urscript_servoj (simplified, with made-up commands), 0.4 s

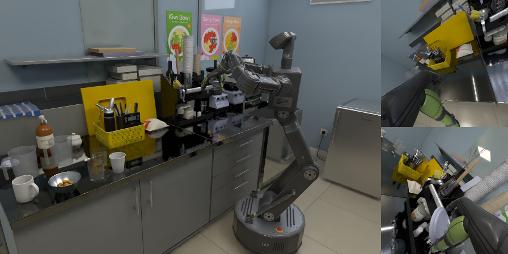R joints 72 80 -62 107 79 -44 7, 534 -367 328, 35 4 -93, 87 35 35, 58, tips 15 -5 125, 15 92 126, 6 44 67, -10 42 59, -22 41 53. L joints 108 62 -78 125 80 -91 61, 426 225 391, 0 0 -100, -100 0 0, 96, tips 15 12 123, 21 -106 124, 4 -106 125, -13 -107 122, -28 -104 102. Torso joints 479. Base. Camera 61 1773 707, 29 -90 -33, -95 -32 2
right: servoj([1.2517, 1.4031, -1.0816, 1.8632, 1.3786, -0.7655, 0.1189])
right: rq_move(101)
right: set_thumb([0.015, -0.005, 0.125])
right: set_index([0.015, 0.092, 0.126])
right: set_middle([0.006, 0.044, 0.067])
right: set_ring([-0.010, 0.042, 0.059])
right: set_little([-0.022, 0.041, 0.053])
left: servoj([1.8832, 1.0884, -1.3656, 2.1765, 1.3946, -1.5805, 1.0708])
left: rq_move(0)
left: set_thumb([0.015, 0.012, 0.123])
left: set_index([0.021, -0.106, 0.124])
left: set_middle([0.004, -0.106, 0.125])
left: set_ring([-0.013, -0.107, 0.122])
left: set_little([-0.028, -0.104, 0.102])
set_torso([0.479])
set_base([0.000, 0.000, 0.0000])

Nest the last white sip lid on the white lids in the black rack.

right: servoj([1.2525, 1.4018, -1.0816, 1.8637, 1.3763, -0.7673, 0.1210])
right: rq_move(142)
right: set_thumb([0.015, 0.000, 0.126])
right: set_index([0.015, 0.087, 0.126])
right: set_ring([-0.010, 0.042, 0.058])
right: set_little([-0.021, 0.041, 0.053])
left: servoj([1.8823, 1.0903, -1.3655, 2.1759, 1.3949, -1.5792, 1.0693])
set_base([-0.008, -0.014, -0.0031])
